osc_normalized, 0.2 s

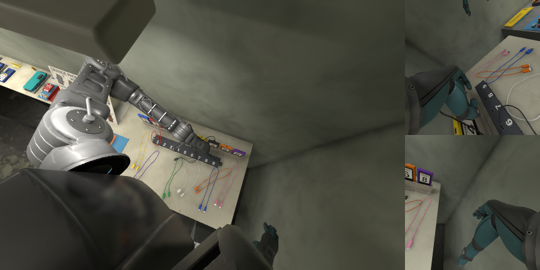R 251 -266 257, -1 0 -100, 100 0 -1, 96, tips 15 -12 123, 21 106 124, 4 106 125, -13 107 122. L 284 178 173, 4 5 -100, -46 89 3, 14, tips 17 -27 106, 17 -68 108, 7 -44 74, -10 -40 66. Base. Camera 191 42 967, 19 25 -95, 80 -59 0

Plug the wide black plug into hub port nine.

[0.000, 0.000, 0.000, 0.000, 0.000, 0.000, -1.00, 0.000, 0.000, 0.000, 0.000, 0.000, 0.000, 0.000, 0.000, 0.000, 0.000, 0.000, 0.000, -0.050, 0.013, -0.014, -0.071, 0.108, -0.143, 0.71, 0.000, 0.000, 0.000, 0.000, 0.000, 0.000, 0.000, 0.000, 0.000, 0.000, 0.000, 0.000, 0.000, 0.000, 0.000]
